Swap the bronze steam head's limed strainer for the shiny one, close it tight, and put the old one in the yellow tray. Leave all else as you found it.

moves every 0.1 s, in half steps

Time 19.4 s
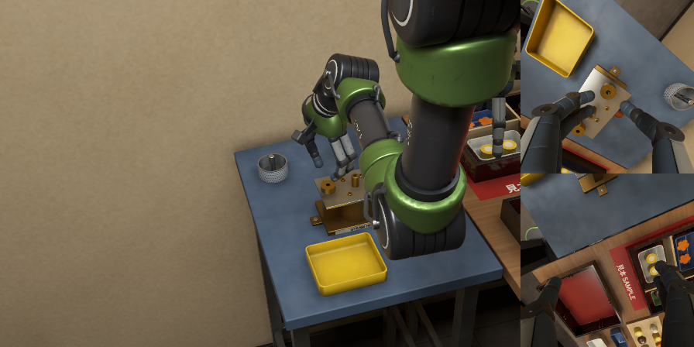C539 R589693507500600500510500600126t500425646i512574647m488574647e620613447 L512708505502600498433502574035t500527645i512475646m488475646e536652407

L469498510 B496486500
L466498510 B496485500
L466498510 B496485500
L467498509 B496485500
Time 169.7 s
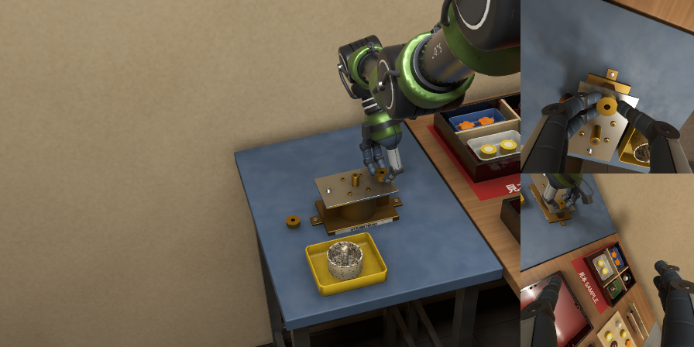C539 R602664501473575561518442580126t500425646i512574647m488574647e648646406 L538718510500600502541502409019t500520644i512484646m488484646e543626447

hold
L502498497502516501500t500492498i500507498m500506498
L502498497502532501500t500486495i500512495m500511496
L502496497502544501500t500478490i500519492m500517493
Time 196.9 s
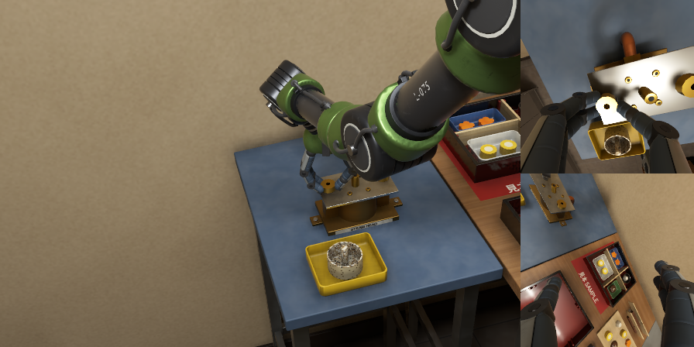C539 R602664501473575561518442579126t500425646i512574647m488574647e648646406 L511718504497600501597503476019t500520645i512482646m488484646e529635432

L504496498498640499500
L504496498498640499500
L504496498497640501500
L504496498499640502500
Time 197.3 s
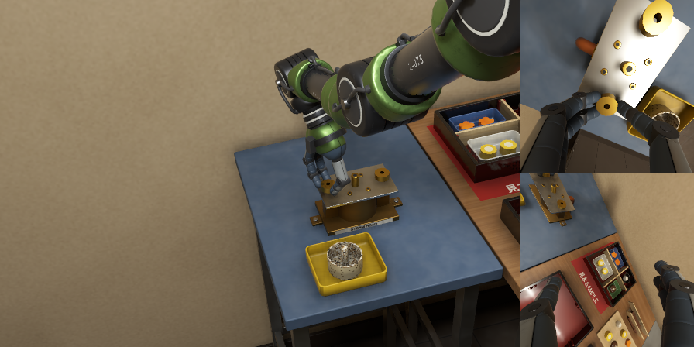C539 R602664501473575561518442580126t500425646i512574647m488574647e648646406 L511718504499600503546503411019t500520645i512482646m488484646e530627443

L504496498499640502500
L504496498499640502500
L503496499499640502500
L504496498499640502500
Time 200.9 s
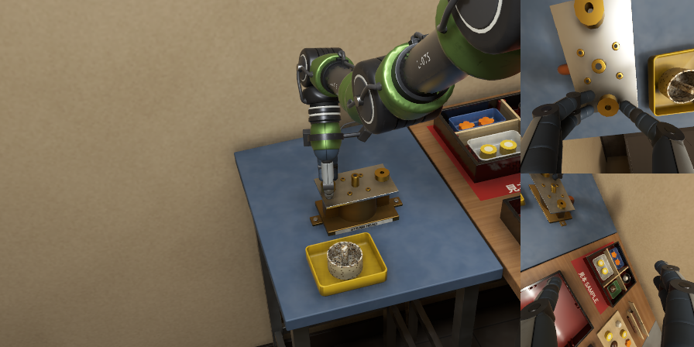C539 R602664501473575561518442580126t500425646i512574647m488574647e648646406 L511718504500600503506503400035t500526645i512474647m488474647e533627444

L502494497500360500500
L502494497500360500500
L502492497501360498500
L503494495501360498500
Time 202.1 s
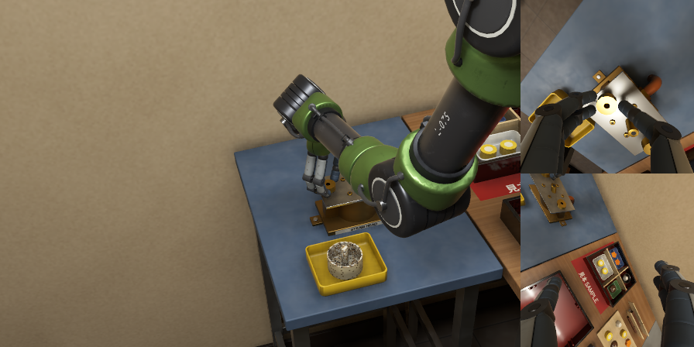C539 R602664501473575561518442580126t500425646i512574647m488574647e648646406 L511717504499600497550503586028t500523646i512478647m488478647e538648412

L503500499502370501500t500494500i500505500m500506500
L503500499502394501500t500499500i500505500m500506500
L503498499502436501500i500505500m500506500
L501500498502492501500t500495498i500503499m500503498
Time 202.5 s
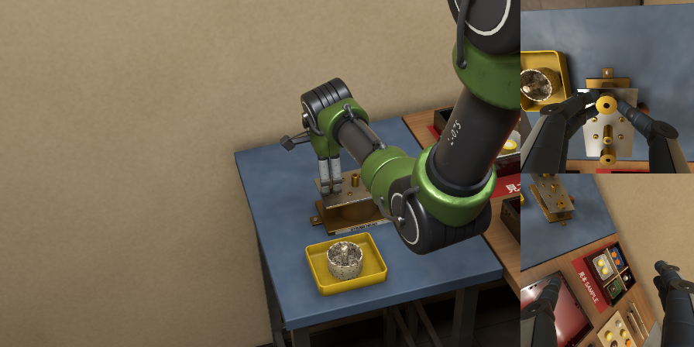C539 R602664501473575561518442580126t500425646i512574647m488574647e648646406 L511717504501600497487503599023t500522646i512481647m488482648e542650407

L502500497500550500500t500489496i500506497m500507497
L501500498500592500500t500483494i500510496m500511495
L501500498500620500500t500483494i500512496
L501498498500634500500
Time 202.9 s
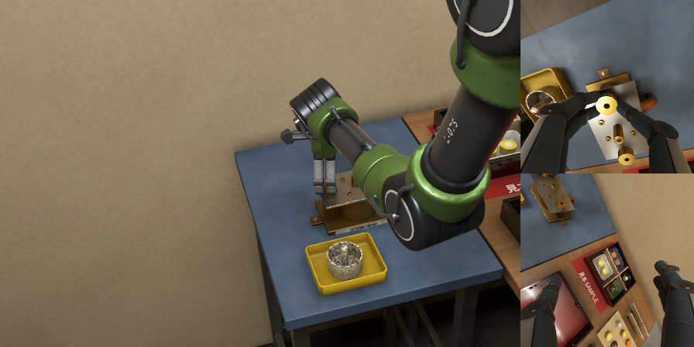C539 R602664501473575561518442580126t500425646i512574647m488574647e648646406 L511718504499600497529503596020t500520645i512482646m488484646e540649410

L501498498501640498500
L501498498501640498500i500512496
L501498498501640498500
L501498498501640498500
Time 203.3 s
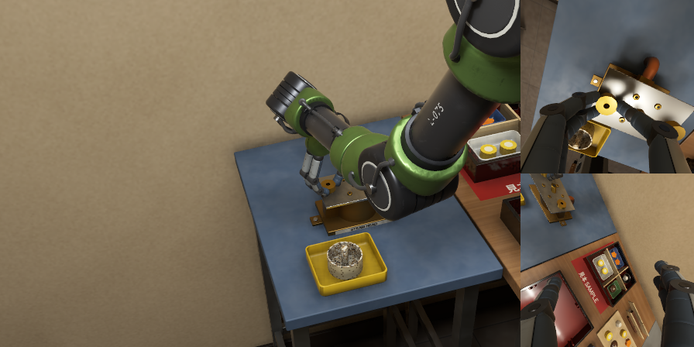C539 R602664501473575561518442579126t500425646i512574647m488574647e648646406 L511718504496600499590504542020t500520645i512482646m488484646e533643420

L501498498499642497500
L501498498498642499500
L501498498498640499500
L503498499498640499500
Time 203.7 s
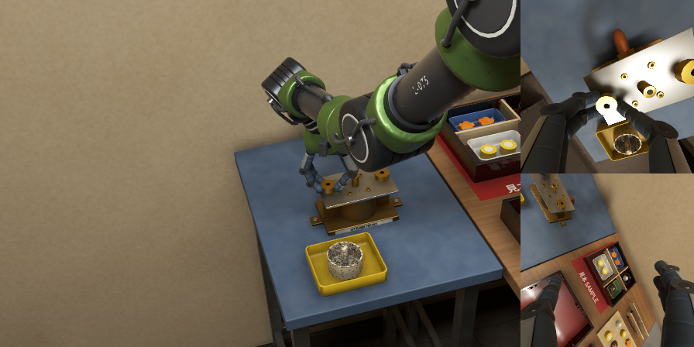C539 R602664501473575561518442579126t500425646i512574647m488574647e648646406 L511718504497600502592504460019t500520645i512482646m488484646e529633434

L503496499498640499500
L503496499498642499500
L503496499497642501500
L503498499497642501500
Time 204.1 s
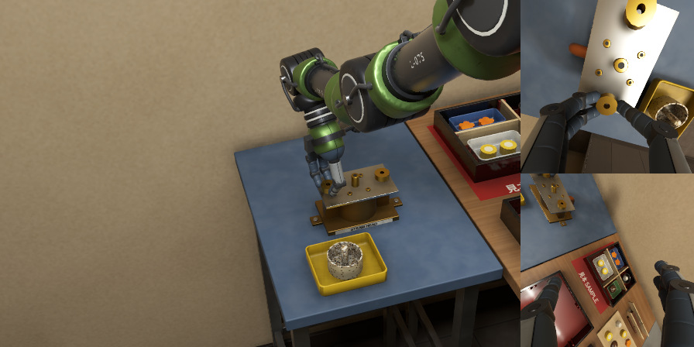C539 R602664501473575561518442580126t500425646i512574647m488574647e648646406 L511718504499600503531503405019t500520645i512482646m488484646e531626444

L503498499499640502500
L503498499499640502500
L504496498499640502500
L504498498499640502500
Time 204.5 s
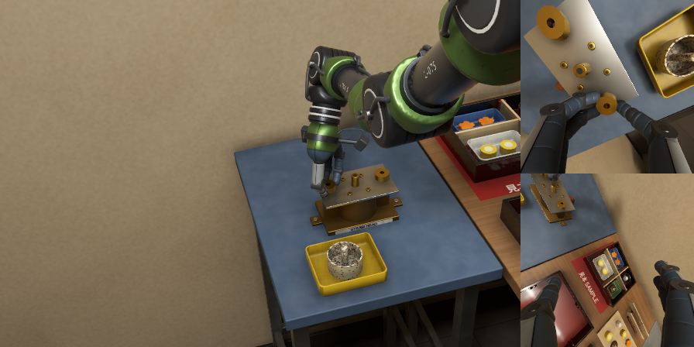C539 R602664501473575561518442580126t500425646i512574647m488574647e648646406 L511718504502600503450503414019t500520645i512482646m488484646e538633438

L504498498499640502500
L504498498501640503500
L504498498501640503500
L504498498501642503500
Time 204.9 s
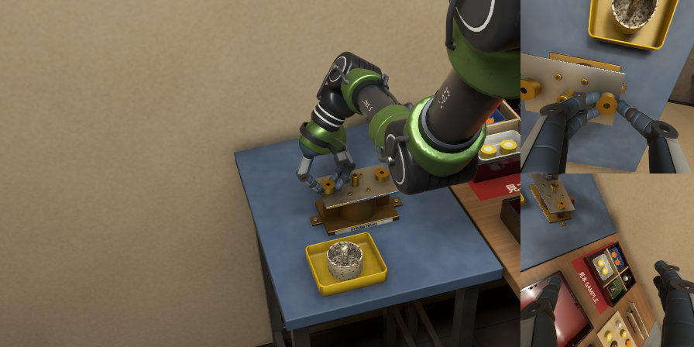C539 R602664501473575561518442580126t500425646i512574647m488574647e648646406 L511718504503600501402503480019t500520645i512482646m488484646e543643424

L504498498501642503500
L504498498502640501500
L504498498502632501500
L504498498502624501500t500487495i500510496m500508497
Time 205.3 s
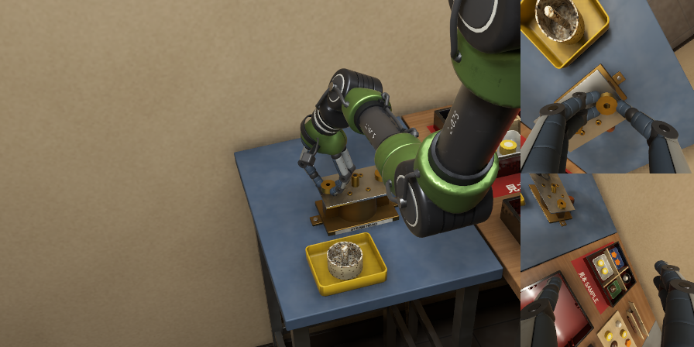C539 R602664501473575561518442580126t500425646i512574647m488574647e648646406 L511718504503600498420503560019t500520645i512482646m488484646e544649412

L501496498503594502500t500494499i500504499m500503499
L501496498503560502500t500501500i500499500m500499500
L501496498502528501500t500502500i500498500m500498500
Lt500503500i500498500m500498500
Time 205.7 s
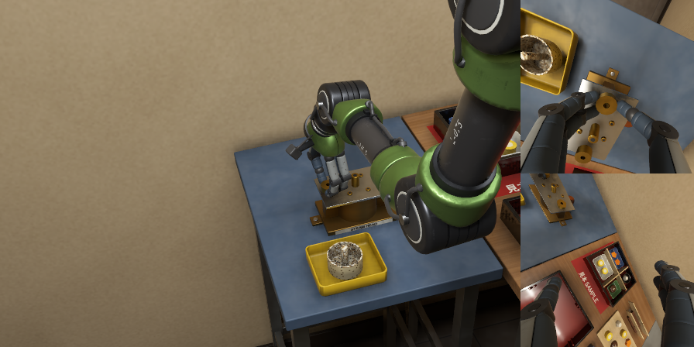C539 R602664501473575561518442580126t500425646i512574647m488574647e648646406 L511718504501600498453502588023t500521646i512480647m488482646e544650408

L501498498t500504500i500497500m500496500
Lt500505500i500495500m500493500
Lt500503500i500496500
hold
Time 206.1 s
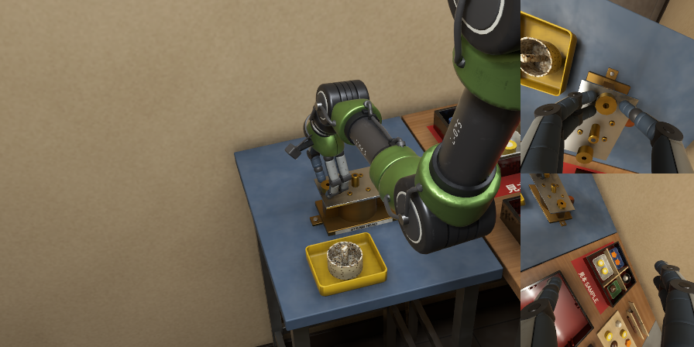C539 R602664501473575561518442580126t500425646i512574647m488574647e648646406 L511718505501600498454502589033t500526646i512476647m488477646e544650408

hold
L502496497500460500500
L502496497500418500500
L502494497500384500500
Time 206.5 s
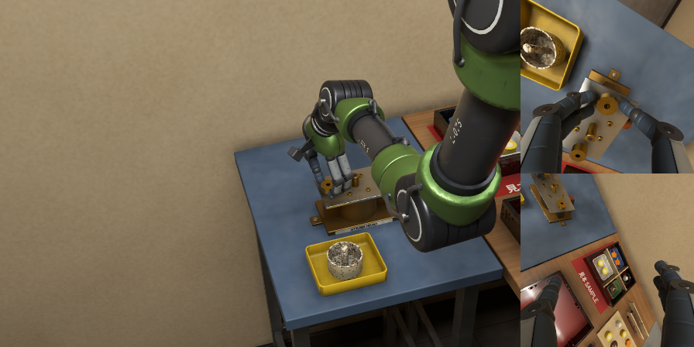C539 R602664501473575561518442580126t500425646i512574647m488574647e648646406 L511718504502600498437503578034t500526646i512475647m488475646e544650409

L501492498500370500500
L500492500502362501500
L500494500502358501500
L501496498499358502500
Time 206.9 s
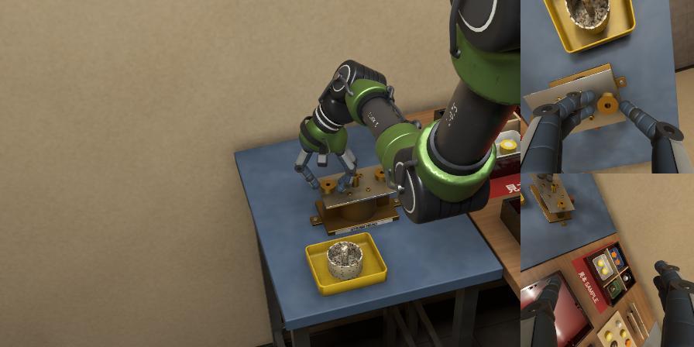C539 R602664501473575561518442580126t500425646i512574647m488574647e648646406 L511717504503600500400503508034t500526646i512475647m488475646e544646419

L501496498499360502500
L502496497497360501500
L502498497498360499500
L502500497498360499500
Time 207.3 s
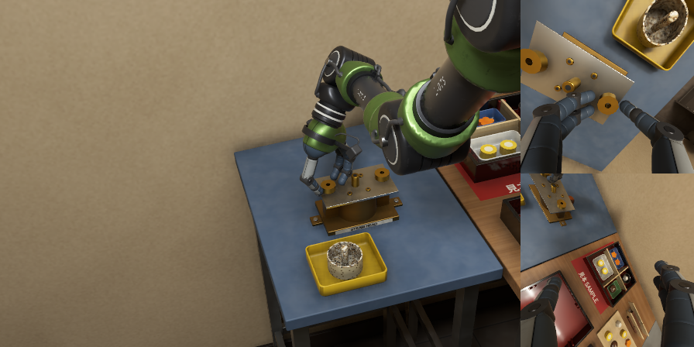C539 R602664501473575561518442580126t500425646i512574647m488574647e648646406 L511717504502600502429503430034t500526646i512475647m488475646e541637434

L500502496500360500500
L503500495500360500500
L501498494500360500500
L503496495498360499500
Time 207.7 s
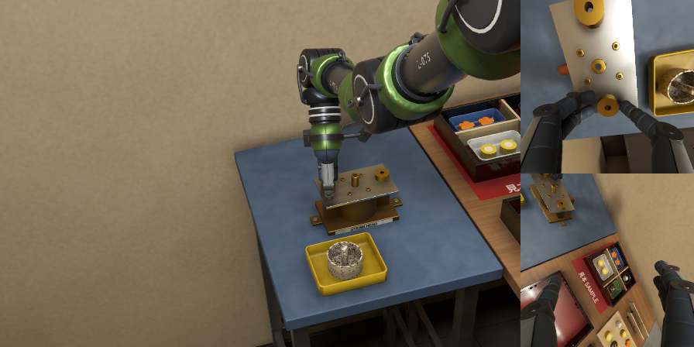C539 R602664501473575561518442580126t500425646i512574647m488574647e648646406 L511718504499600503506503400034t500526646i512475647m488475646e533627443

L502494497498360499500
L502492497501360498500
L502490497501362498500
L503492495501362498500
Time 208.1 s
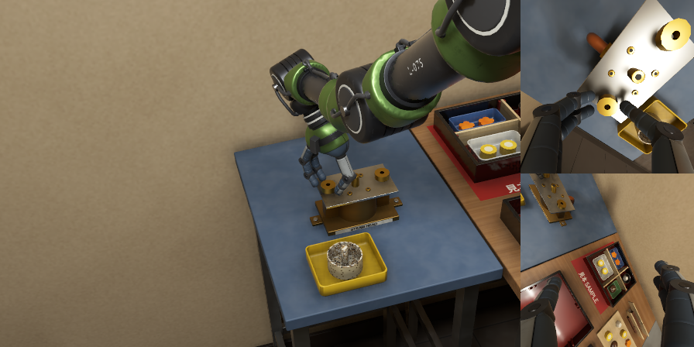C539 R602664501473575561518442580126t500425646i512574647m488574647e648646406 L511718504497600502579503439034t500526646i512475647m488475646e529630439

L502494497501360498500
L504496498501360498500
L504496498501360498500
L502498497501360498500
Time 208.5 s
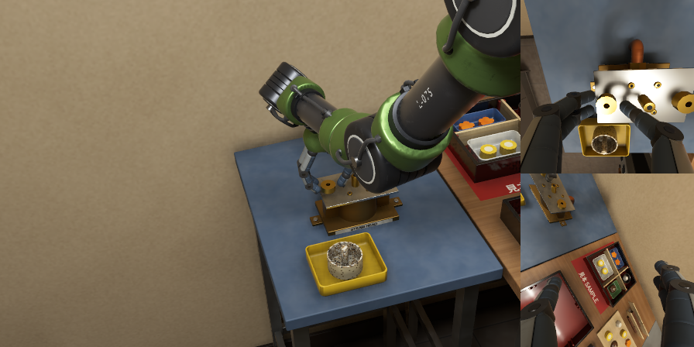C539 R602664501473575561518442580126t500425646i512574647m488574647e648646406 L511717504497600499598503519034t500526646i512475647m488475646e531640425

L502500497500360500500t500498500i500502500m500501500
L502500497502360501500t500495500i500505500m500505500
L504502498502360501500i500505500
L501502498502366501500t500495500i500505500m500505500
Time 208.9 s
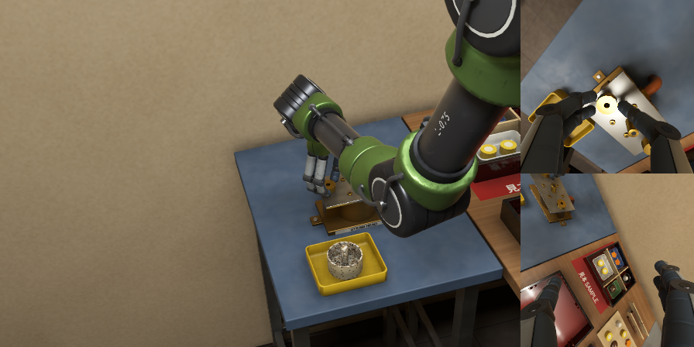C539 R602664501473575561518442580126t500425646i512574647m488574647e648646406 L511717504499600497550503587027t500522646i512478647m488478646e538648412

L503502499502372501500t500495500i500505500m500505500
L502500501503396502500t500500499i500505500m500505500
L503500499503436502500i500505500m500505500
L501498498502490501500t500496499i500502499m500502499
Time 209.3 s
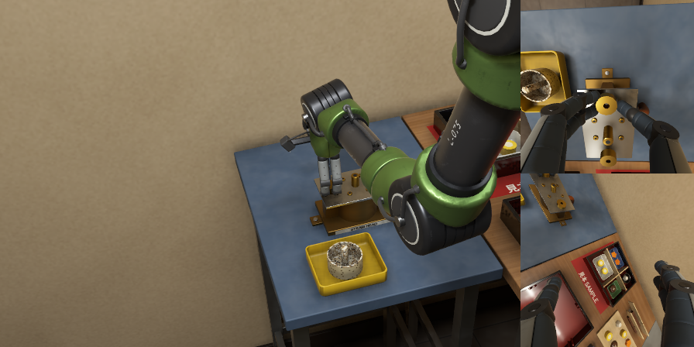C539 R602664501473575561518442580126t500425646i512574647m488574647e648646406 L511718504500600498487502599023t500522645i512482647m488481647e542650407

L504498498500550500500t500490498i500506498m500506498
L504500498498594499500t500484495i500510496m500510496
L504500498500624500500t500484494i500511496m500511496
L504498498500636500500i500512496m500512496
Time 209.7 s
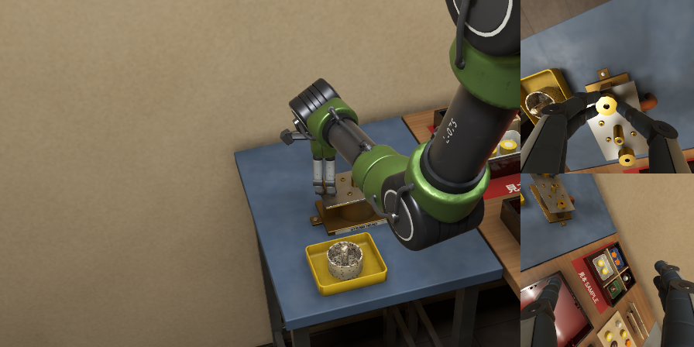C539 R602664501473575561518442580126t500425646i512574647m488574647e648646406 L511718504499600497530503595019t500519645i512483646m488482646e540649410

L502498497501644498500
L502498497501646498500
L502498497501646498500
L502498497500646500500
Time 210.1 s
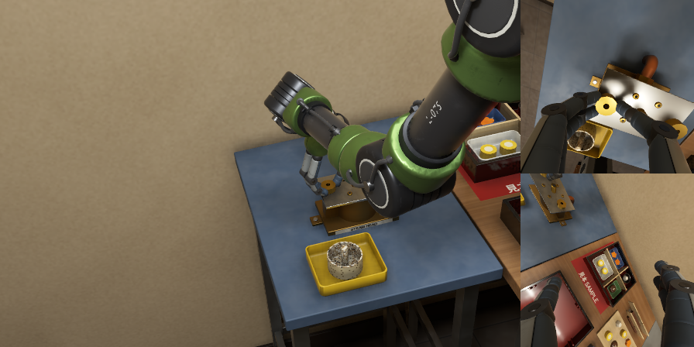C539 R602664501473575561518442580126t500425646i512574647m488574647e648646406 L511718504497600499593503538019t500519645i512483646m488482646e533643421

L502498497498646499500
L502498497498646499500
L501498498498646499500
L501498498500646500500
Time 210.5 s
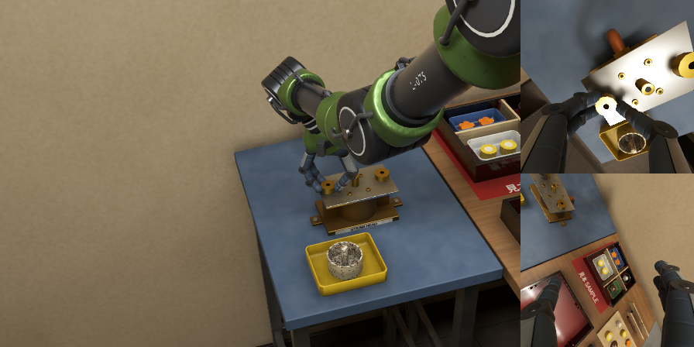C539 R602664501473575561518442580126t500425646i512574647m488574647e648646406 L511718504498600502588503452019t500519645i512483646m488482646e528632436

L501498498499646502500
L501498498499640502500
L502496497499598502500
L502496497499552502500
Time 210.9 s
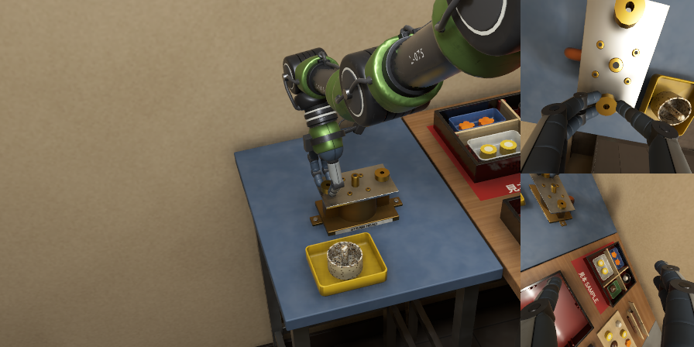C539 R602664501473575561518442580126t500425646i512574647m488574647e648646406 L511718504501600502526502404019t500519645i512483646m488482646e531625445

hold
hold
hold
L503498499501516503500t500482493i500514495m500514495
